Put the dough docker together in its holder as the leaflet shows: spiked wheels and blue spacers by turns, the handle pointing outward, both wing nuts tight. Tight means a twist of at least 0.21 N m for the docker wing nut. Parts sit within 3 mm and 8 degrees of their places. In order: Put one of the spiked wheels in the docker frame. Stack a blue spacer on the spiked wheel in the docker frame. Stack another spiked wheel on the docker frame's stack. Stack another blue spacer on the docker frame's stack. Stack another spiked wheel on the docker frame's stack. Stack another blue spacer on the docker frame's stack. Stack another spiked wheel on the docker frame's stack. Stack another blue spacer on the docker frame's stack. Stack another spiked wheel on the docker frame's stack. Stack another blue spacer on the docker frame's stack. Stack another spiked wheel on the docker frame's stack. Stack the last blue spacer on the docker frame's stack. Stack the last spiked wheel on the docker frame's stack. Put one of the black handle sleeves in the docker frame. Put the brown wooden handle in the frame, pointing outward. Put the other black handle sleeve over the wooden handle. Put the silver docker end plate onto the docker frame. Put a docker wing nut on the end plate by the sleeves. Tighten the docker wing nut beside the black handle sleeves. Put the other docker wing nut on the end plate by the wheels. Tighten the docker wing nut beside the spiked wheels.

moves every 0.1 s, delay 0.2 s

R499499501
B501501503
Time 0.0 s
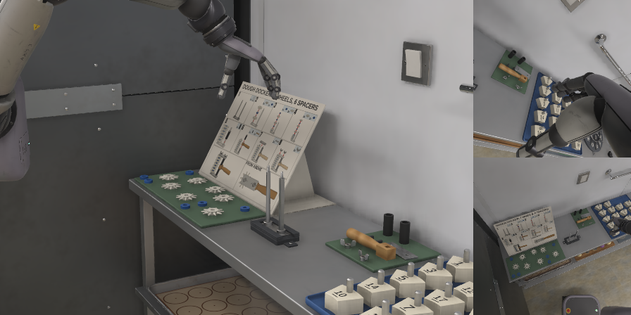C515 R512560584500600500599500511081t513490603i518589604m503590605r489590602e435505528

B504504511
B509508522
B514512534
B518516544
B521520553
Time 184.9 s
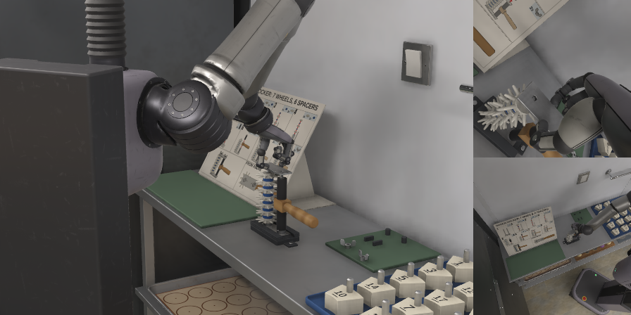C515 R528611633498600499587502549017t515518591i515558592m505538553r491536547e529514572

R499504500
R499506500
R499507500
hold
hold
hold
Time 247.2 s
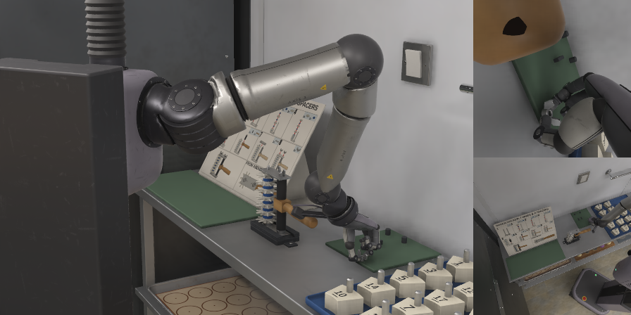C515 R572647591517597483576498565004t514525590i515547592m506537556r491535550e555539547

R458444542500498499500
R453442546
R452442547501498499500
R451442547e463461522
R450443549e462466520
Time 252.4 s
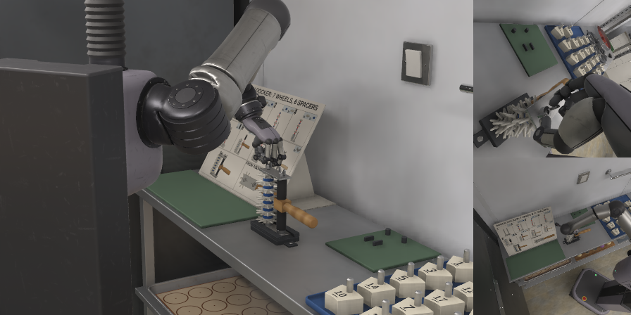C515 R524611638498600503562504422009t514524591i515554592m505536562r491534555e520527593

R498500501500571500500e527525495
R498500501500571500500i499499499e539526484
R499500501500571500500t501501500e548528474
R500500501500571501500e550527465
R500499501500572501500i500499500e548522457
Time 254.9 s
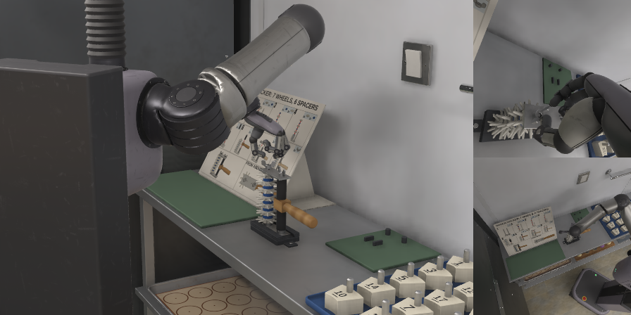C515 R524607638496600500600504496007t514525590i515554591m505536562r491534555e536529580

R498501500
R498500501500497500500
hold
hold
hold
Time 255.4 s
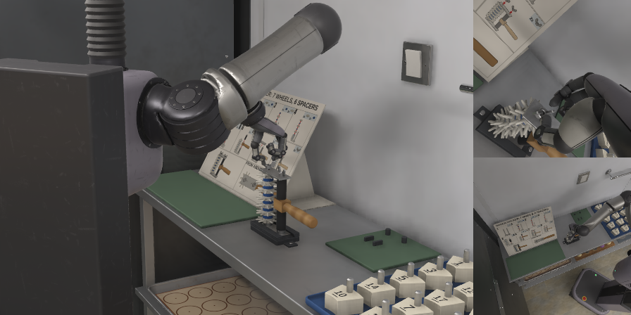C515 R524608638497600499591503542007t514525590i515554591m505536562r491534555e542528573

R499504500500525500500
R499508500500550500500
R498508500500570500500
R497505500500576500500
R497502500500578499500t501500500
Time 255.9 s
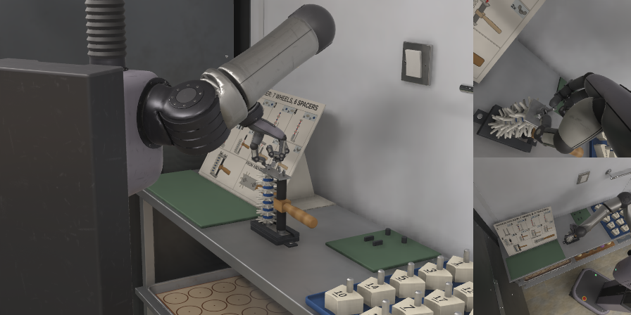C515 R524609638496600499598504522007t514525590i515554591m505536562r491534555e539529577

R497500500500579500500t502500500
R497500501499579500500
R497500501499579500500t502500500
R498500501499578500500t502500500
R498500501500578500500
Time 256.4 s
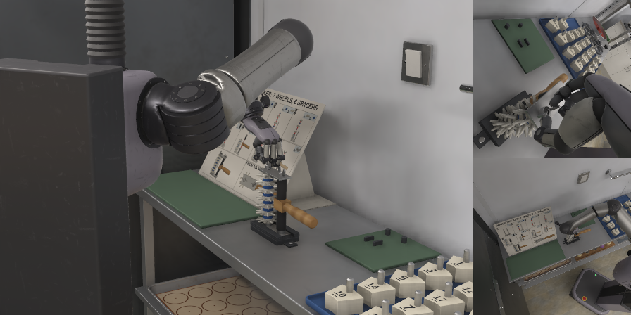C515 R524611638498600504554504416008t514525590i515554591m505536562r491534555e531537590

R499499501500578500500
R499499501500579500500
R499499501500579500500e529506475
R500499501499579500500e536507462
R500499501500579501500t501501500i500500501e540508453
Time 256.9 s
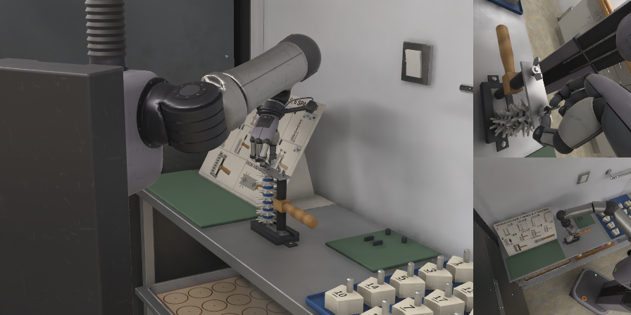C515 R524611639502600504458504409008t515525590i515554591m505536562r491534555e535544590

R500499501500571501500
R499496500500529501500
R498493500500481500500
R497491500499444500500t500501500
R497490500499428500500
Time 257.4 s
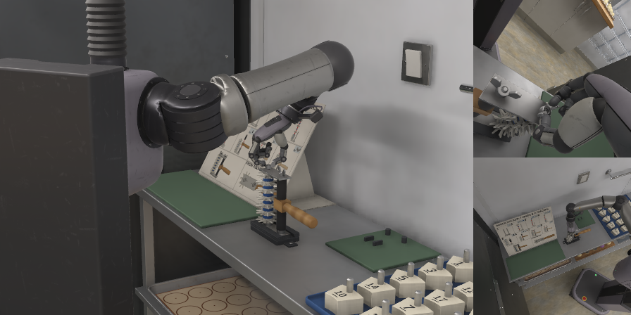C515 R524610639504600501402504482008t515525591i515554592m505536562r491534555e548545575

R498490498499422500500t499500500i500500499
R498490498499421500500
R498492497499420499500e473484521
R498495498499420499500e476476513
R499497498499420499500e481470505
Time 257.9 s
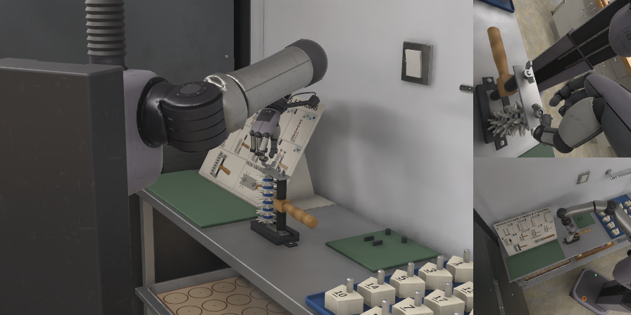C515 R524607639501600504462504407007t515525591i515554592m505536562r491534555e538546588

R500498498499421499500
R501499498499421499500
R501499498499422499500
R500499499500422500500
R500499499500422500500
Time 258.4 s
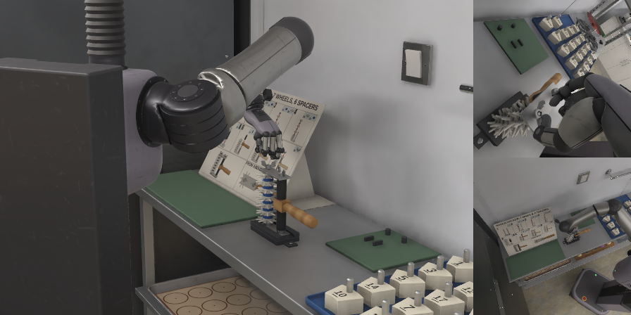C515 R524607638498600503568504427007t515525591i515554591m505536562r491534555e531536590

R500503500500421500500
R499506499500425499500
R498505499500446499500
R498502499500470499500
hold
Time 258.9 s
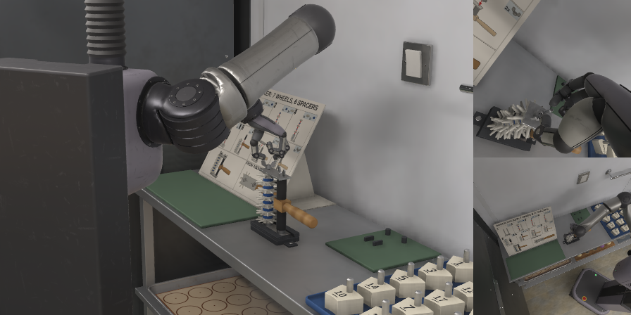C515 R525608638496600499596504526007t515525591i515554591m505536562r491534555e539529577

hold
hold
R499500500
R499503500500514500500
R498507500500538500500
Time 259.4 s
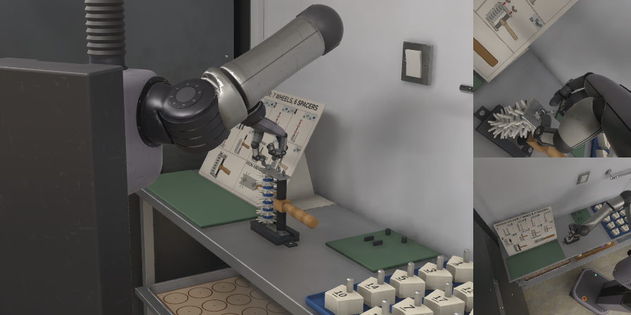C515 R524608638497600499591503542007t515525591i515554591m505536562r491534555e542529572

R498509501500560500500
R497506501500572500500
R496503501500577500500
R497501500500578500500t501500500
R497500500499579500500
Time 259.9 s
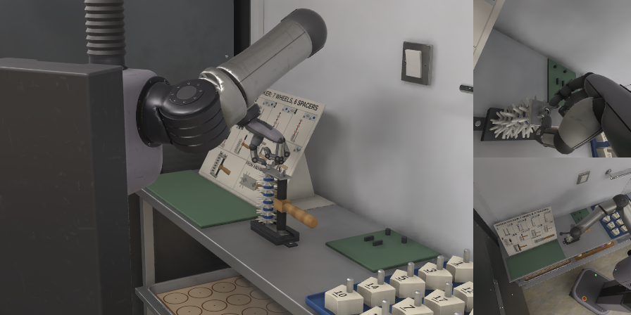C515 R524611638496600501599504490008t514525590i515554591m505536562r491534555e536531582

R497500500499579500500
R497500501499579500500t502500500
R498500501500578500500i499499500
R498499501500578500500
R499499501500578500500
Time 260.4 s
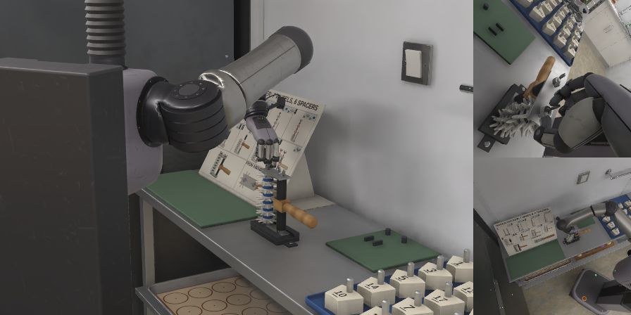C515 R524611638499600504523504403008t514525590i515554591m505536562r491534555e531540592

R499499501500579500500
R500499501499579500500e532507468
R500499501499579501500i500499501
R500499501500579501500t500501500e538505450
R499497501500552501500
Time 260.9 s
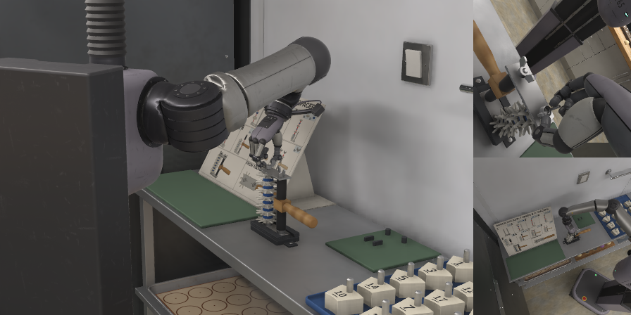C515 R524611639503600503431505428008t515525590i515554591m505536562r491534555e539545587

R499494500500505501500
R498492500500460500500
R497490500500434500500i500499499
R497490499499424500500i500500499
R498490498499421500500
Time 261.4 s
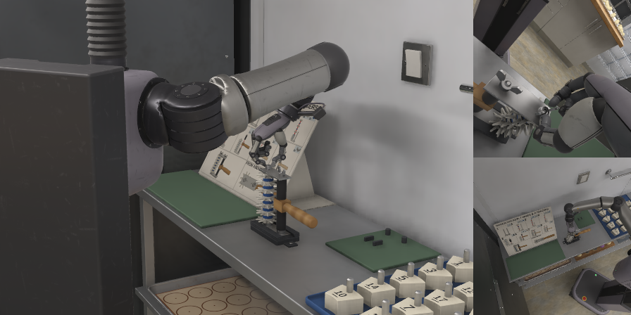C515 R524610639504600502405504469007t515525591i515554593m505536562r491534555e546546578

R498492498499420499500
R498494498499420499500e474480518
R498496498499420499500e477471510
R500498498499421499500e485469500
R500499498499421499500
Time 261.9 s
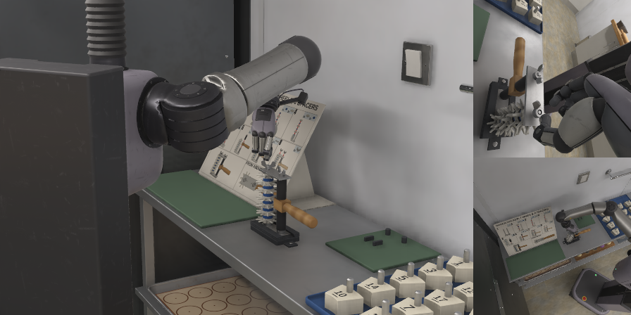C515 R523607639500600505496505400007t515526590i515554592m505536562r491534555e535544590

R501499498499421499500
R501498498499421499500
R500498499500422500500
R500501499500422500500
R499505500500422500500
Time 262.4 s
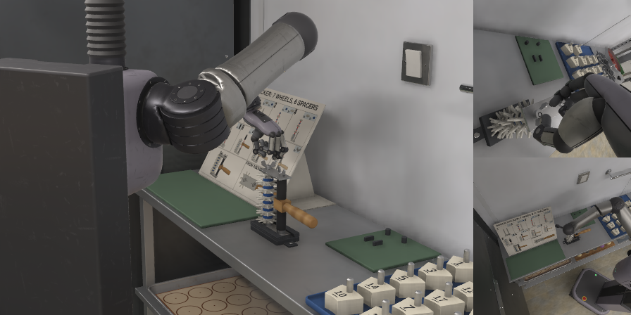C515 R524607638497600502588504453007t515526590i515554592m505536562r491534555e533533587

R499506499500435499500
R498504499500458499500
hold
hold
hold
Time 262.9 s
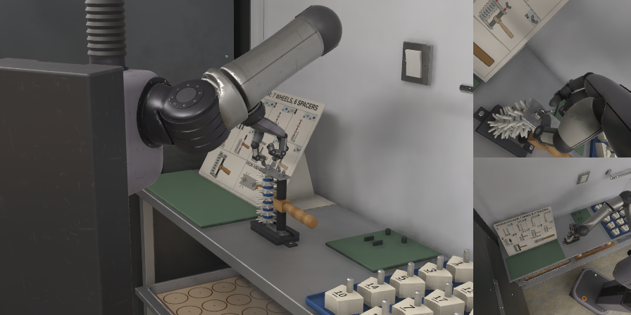C515 R524608638497600499592503540007t515526590i515554592m505536562r491534555e542530574

hold
R499504500500525500500
R499508500500550500500
R498508501500570500500
R496505501500576500500
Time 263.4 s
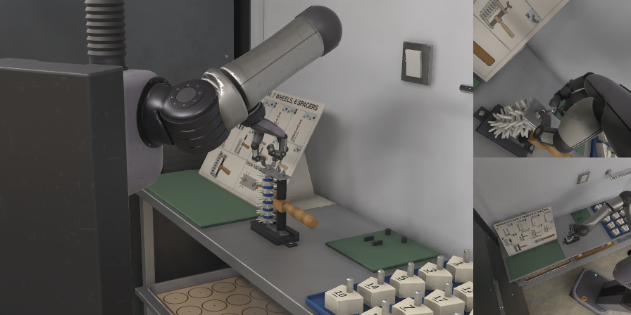C515 R524609638496600499595504530007t515526590i515554592m505536562r491534555e542530574

R496502500500578500500
R497501500499579500500t501500500
R497500500499579500500
R497500501499579500500
R498500501499579500500t501500500
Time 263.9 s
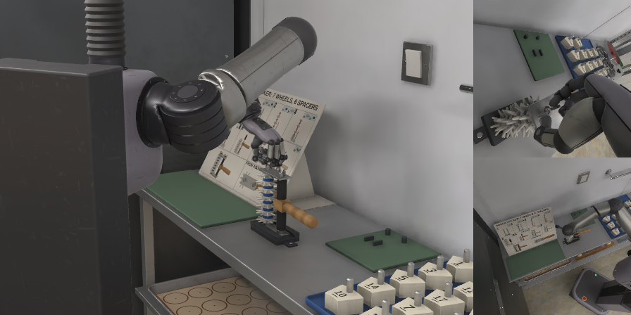C515 R524611638497600503572504431008t514525590i515554592m505536562r491534555e533536589

R498499501499579500500
R499499501500579500500
R499499501500578500500
R499499501500578500500
R499500501499579500500e534506464
